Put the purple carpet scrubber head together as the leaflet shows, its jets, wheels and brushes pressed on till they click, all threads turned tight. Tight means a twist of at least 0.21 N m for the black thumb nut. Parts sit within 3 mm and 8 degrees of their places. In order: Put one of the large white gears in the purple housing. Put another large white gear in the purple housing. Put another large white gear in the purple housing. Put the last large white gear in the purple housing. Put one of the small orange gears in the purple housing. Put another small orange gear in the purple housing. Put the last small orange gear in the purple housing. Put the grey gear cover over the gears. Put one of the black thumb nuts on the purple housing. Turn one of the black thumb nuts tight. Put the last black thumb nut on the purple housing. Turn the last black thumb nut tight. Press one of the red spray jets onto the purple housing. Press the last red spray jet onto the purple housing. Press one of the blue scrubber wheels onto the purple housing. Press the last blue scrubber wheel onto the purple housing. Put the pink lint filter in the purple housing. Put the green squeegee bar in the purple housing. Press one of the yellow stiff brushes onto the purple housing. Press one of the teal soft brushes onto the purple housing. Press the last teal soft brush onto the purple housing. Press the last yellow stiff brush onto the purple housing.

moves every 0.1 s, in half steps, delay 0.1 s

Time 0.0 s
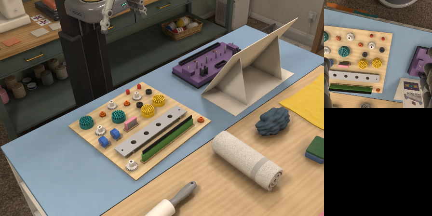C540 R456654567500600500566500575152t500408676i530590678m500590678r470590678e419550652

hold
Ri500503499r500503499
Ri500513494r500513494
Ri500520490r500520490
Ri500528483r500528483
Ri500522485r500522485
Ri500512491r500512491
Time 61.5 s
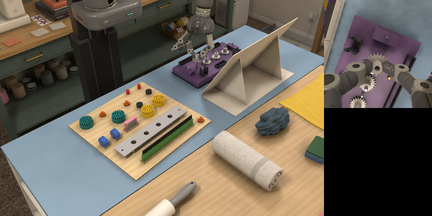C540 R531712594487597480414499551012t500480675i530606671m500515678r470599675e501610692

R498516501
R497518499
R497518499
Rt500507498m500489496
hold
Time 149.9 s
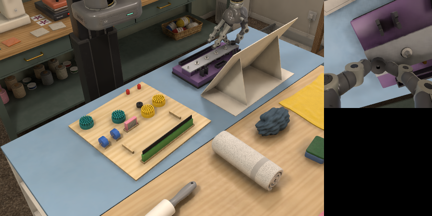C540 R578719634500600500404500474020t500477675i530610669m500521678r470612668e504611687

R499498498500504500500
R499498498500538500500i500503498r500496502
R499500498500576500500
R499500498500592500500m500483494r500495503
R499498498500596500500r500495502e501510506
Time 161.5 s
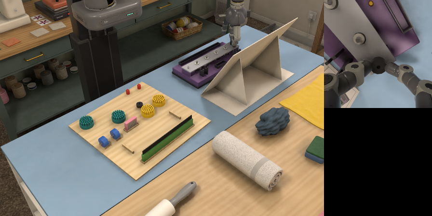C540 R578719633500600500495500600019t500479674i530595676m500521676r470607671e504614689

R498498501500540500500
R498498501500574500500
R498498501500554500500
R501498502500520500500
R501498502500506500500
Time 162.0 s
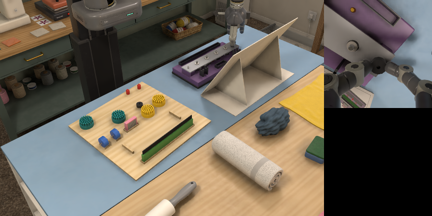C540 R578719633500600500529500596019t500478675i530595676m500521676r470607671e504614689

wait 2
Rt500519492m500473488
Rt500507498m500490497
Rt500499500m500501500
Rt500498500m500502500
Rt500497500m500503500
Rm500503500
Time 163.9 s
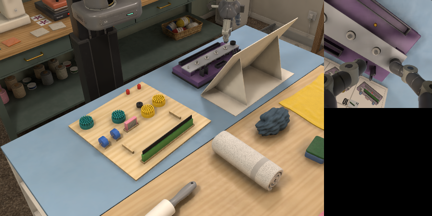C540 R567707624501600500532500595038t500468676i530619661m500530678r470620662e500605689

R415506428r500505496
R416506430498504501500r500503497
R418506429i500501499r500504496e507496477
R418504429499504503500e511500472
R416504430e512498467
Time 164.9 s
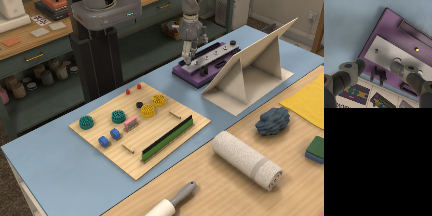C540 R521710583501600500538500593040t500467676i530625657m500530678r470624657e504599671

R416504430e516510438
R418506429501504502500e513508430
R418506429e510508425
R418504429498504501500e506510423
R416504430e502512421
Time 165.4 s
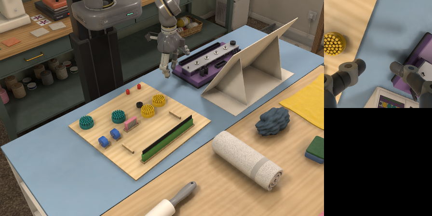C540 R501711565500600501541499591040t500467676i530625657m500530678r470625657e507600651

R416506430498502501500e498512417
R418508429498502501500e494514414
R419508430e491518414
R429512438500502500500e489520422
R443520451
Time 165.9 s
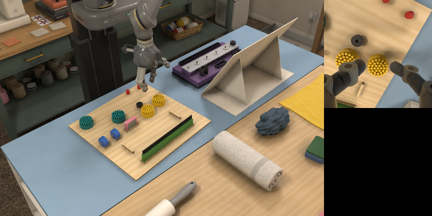C540 R475713543500600500542500591040t500467676i530625657m500530678r470625657e507604627

R469530472498502501500
R490532492
R501520502
R501506502
hold
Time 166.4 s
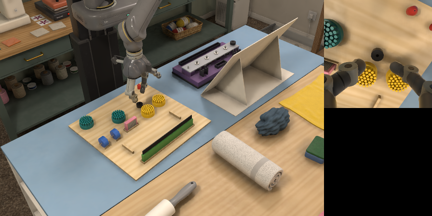C540 R468720536500600500543500590040t500467676i530625657m500530678r470625657e506609617

hold
R502518499
R501538497499500498500
R499542498
R499536498
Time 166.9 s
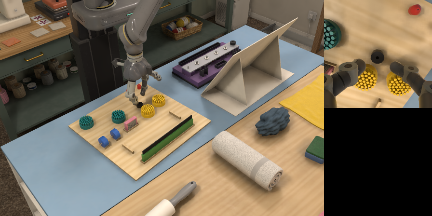C540 R468725536500600500543500590040t500467676i530625657m500530678r470625657e506611615

R500530500
R500522500e507520496
R501512502
hold
hold
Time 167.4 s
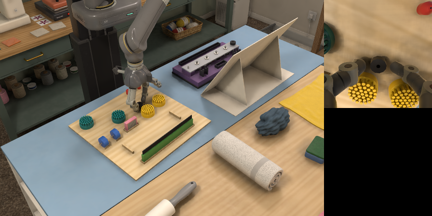C540 R468732536500600500543500590040t500467676i530625657m500530678r470625657e507616613

Rt500504500m500496500
Rt500505500
Rt500505500m500496500
Rt500505500m500496500
Rt500505500m500496500
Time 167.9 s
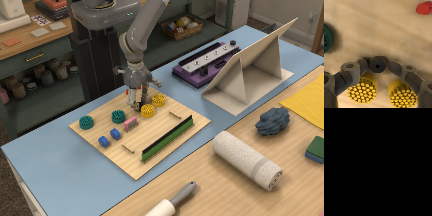C540 R468732536500600500543500590032t500471676i530625657m500527678r470625657e507616614

Rt500505500m500496500
Rt500505500m500496500
Rt500505500m500496500
Rt500502499i500499501m500497499r500500501
Rt500505498i500495504m500491497r500495504
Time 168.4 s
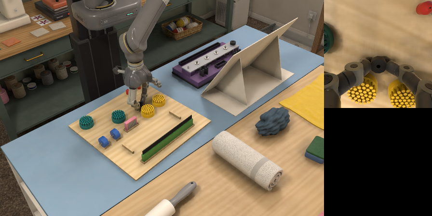C540 R468732536500600500543500590023t500477676i530625657m500523678r470625657e507616614

Rt500508497i500493506m500486495r500493506
Ri500492506m500486495r500490509
Rt500509497i500492506m500485495r500493505
Ri500492506r500495504
Ri500492505m500486495r500494504
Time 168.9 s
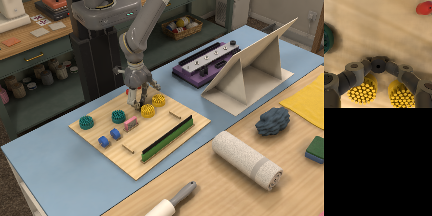C540 R468732536500600500543500590021t500477676i530616664m500521678r470613666e507616614

Ri500492505r500493504
Ri500492505r500495503
R500496500i500492505r500495503
R500482500i500492505r500495503
R500466500i500491504
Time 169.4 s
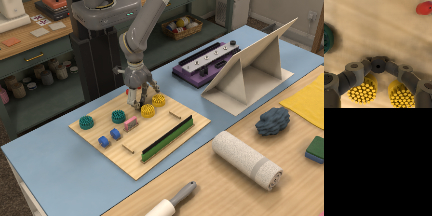C540 R468731536500600500543500590021t500477676i530604672m500521678r470605672e507616614

R506456506500490500500
R513454513500480500500
R524466523500472500500
R533476531501466502500
R538484535501464502500
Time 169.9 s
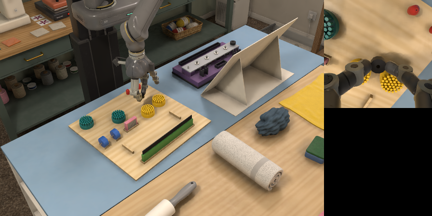C540 R470722538501600499534500594021t500477676i530595676m500521678r470601674e507608620

R538486535500466500500e510494550
R538488535500466500500
R539490537500464500500
R540490534500464500500
R538488535500466500500
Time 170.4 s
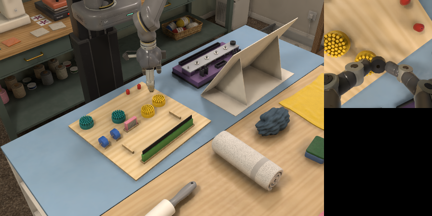C540 R482717549500600499497501600021t500477676i530595676m500521678r470601674e509606634

R539488537502466499500
R539490537503464501500
R538490535501464502500e502496546
R540488534500466500500e501496547
R541488536500466500500
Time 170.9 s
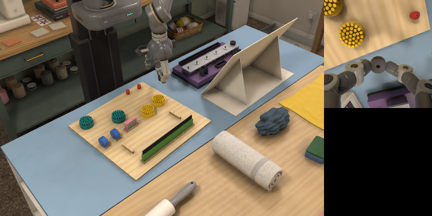C540 R492714559500600500463500593021t500477676i530595676m500521678r470601674e509603647

R538490535500466500500
R538490535502466499500
R538488535502464499500
R538488535500464500500
R539488537500466500500e494498544
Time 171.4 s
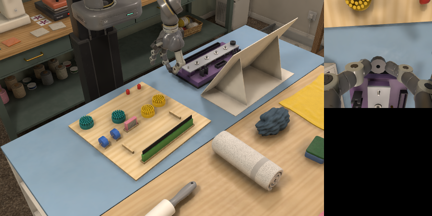C540 R503711569500600500434500575021t500477676i530595676m500521678r470601674e507600658

R541488536500466500500
R541490536500464500500
R538492535502464499500
R538492535502466499500
R538500535500466500500
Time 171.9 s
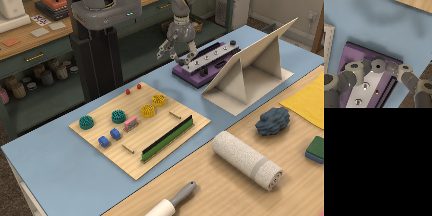C540 R514708579500600500413500549021t500477676i530595676m500521678r470601674e504599669

R535510533500466500500
R519522519500478500500
R505528504499490498500
R499520498
hold
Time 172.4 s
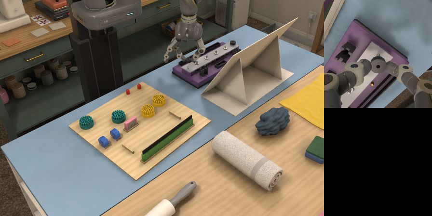C540 R521712585500600499403500526021t500477676i530595676m500521678r470601674e504600673

R500500500
hold
hold
hold
R500508500501498502500
R499516498e508516495
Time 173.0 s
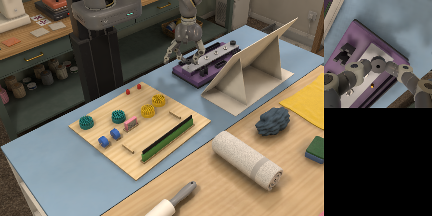C540 R521713585500600499403501526021t500477676i530595676m500521678r470601674e504601673

R499518498e510516496
R500516500e507510496
R500514500e504508495
R500512500e503508498
R500506500e502504496
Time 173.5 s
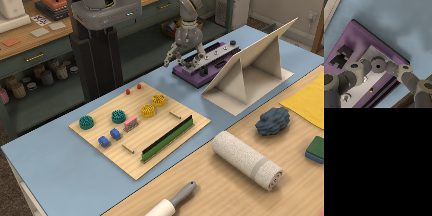C540 R521717585500600500403500525021t500477676i530595676m500521678r470601674e506604672

Re502502499
hold
hold
R499500498500540500500t500510497i500500501m500485495r500499500
R499500498500578500500t500511496m500484494
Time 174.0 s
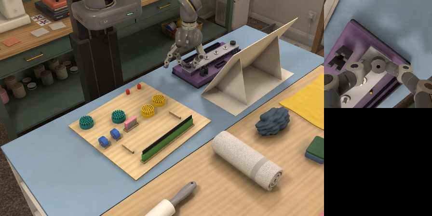C540 R521718585500600500403500525021t500477676i530595676m500521678r470601674e506604672

R500500500500590500500m500483494r500498500e499500498
R500500500500590500500i500499500r500497501
R500500500500590500500r500496502
R498500501500590500500e501500497
R498500501500588500500
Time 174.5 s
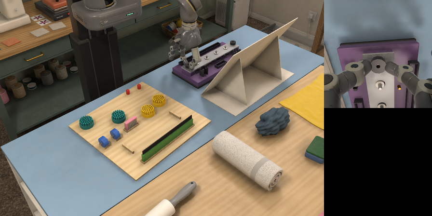C540 R521718585500600500453500588020t500477676i530594676m500521678r470597675e506603672

R498500501500590500500t500509497m500488496
R498500501500590500500t500503499m500496499e501502497
R498500501501580502500t500499500m500501500r500501499
R498502501501536502500t500498500m500502500
R497504499500484500500t500497500m500503500
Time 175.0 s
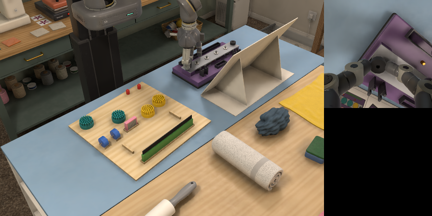C540 R521718585500600500534500594022t500476676i530594676m500522678r470595676e506603671

R499502498500442500500t500496500m500504500e503506501
R500500500500416500500
R500500500502406499500t500497500i500512494r500512494e501502502
R500500500502406499500i500517491r500520489
R499500498499406498500i500517490m500501500r500520488
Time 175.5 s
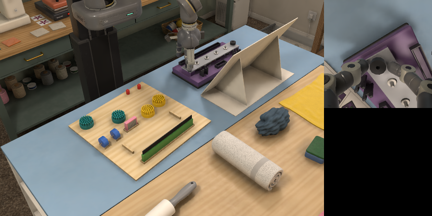C540 R521719585499600501481499598031t500472676i530597675m500526678r470599674e506604671

R500500500499406498500i500516489r500514490e500504504
R500500500500406500500i500513490r500507494
R500500500500408500500i500510492r500505495
R500500500500408500500i500506495r500505496e501502502
R500498500500406500500i500504497
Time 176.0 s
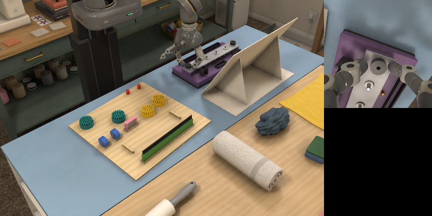C540 R521719585499600500411499545033t500471676i530621660m500527678r470618662e506604671

R500498500499406498500r500508493e500504504
R500500500501408497500r500505496
R500500500500408500500
R500500500500406500500e502506503
R500500500500406500500
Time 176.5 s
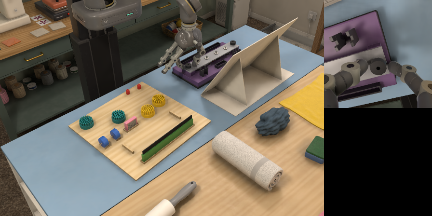C540 R521719585500600500410500457033t500471676i530625657m500527678r470625657e507605672

R498500501500406500500
R497498499500408500500e501504502
R499500498500408500500t500505500m500495500
R500500500500406500500e502506503
R500500500500418500500t500505500
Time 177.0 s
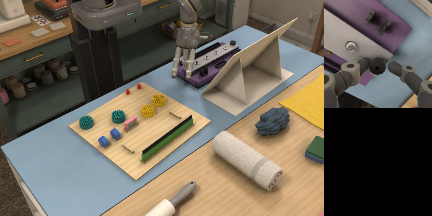C540 R521719585500600500478500402032t500471676i530625657m500526678r470625657e507606672

R500500500500456500500t500502500m500495500
R500500500500488500500t500502499m500498499r500499500
Rt500506498i500496503m500492497r500496503
R497500499t500511496i500493506m500486494r500493506
R497500499500514500500t500512496i500493506m500483494r500492506
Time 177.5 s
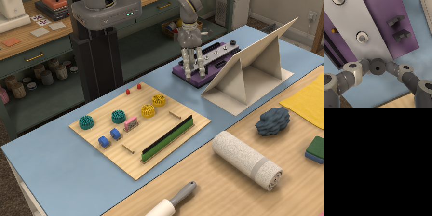C540 R521719585499600500517500401025t500474676i530625657m500522678r470624657e507607673

R499500498500548500500t500512496i500492506r500492506
R499498498500580500500i500492506r500492506e499498498
R497498499500592500500i500492506r500492505
R498498501500594500500i500492505r500492505
R498498501500592500500i500492505r500492505e500498500
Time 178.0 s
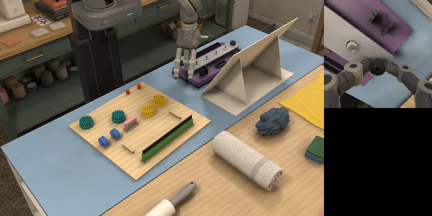C540 R521719585500600500465500406022t500476676i530612667m500521677r470611667e507606672

R498498501500592500500i500492505r500492505
R498498501500592500500i500492505r500492504
R500498500500594500500r500492504e499498498
R500498500500594500500r500493504
R501498502500592500500
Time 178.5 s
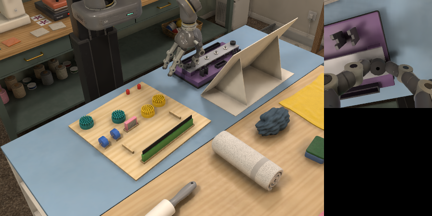C540 R521719585500600500405500470022t500476676i530600674m500521677r470599674e507605672

R500498500500592500500e500498500
R501498502500594500500
R501498502500594500500
R501498502500592500500e498498501
R501498502500592500500
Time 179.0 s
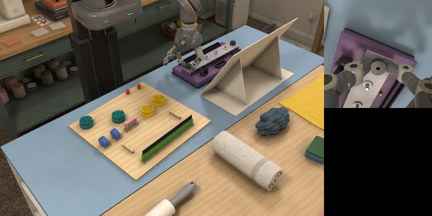C540 R521719585500600500417499556022t500476676i530599675m500522678r470595677e507604671

R503498501500592500500
R503498501500592500500e500500500
R503498501500594500500t500509497m500486495
R503498501500594500500t500504499m500494498
R502498499500592500500t500499500m500501500e500498500
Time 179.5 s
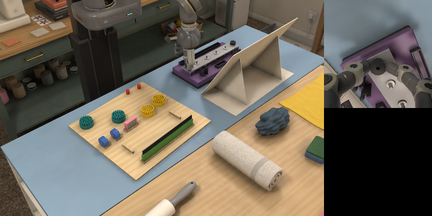C540 R521719585500600500493500600022t500476676i530599675m500522678r470595677e506604671

Rt500498500m500502500
R502500499500474500500t500497500m500502500
R502500499500422500500t500497500m500503500
R500500500500406500500e499502503
R498500501500406500500t500498500i500511493r500514493
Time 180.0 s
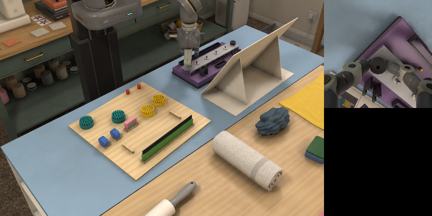C540 R521719585500600500504500600028t500473676i530599675m500525678r470595677e506603671

R498500501500408500500i500515491r500520488e500504504
R500500500500408500500t500499500i500515490m500501500r500520487
R500500500500406500500t500499500i500513490r500516488
R500500500501406497500i500506495r500511491e501502502
R497500499501406497500i500507494r500508494
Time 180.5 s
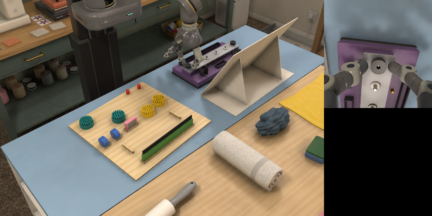C540 R521719585499600500424499565033t500471676i530614666m500527678r470616664e506604671

R500500500500408500500i500506495
R500498500500408500500e502504503
R500500500500408500500i500506495
R500500500500408500500
R500500500499408498500e499502503
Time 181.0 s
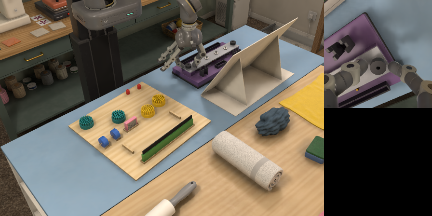C540 R521719585499600500402500481033t500471676i530617664m500527678r470624657e507605672

R500500500499408498500i500505496
R498500501500406500500i500505496r500500499
R499498498500408500500i500505496e503506501
R499498498500408500500t500505500i500503497m500495500
R500500500500408500500
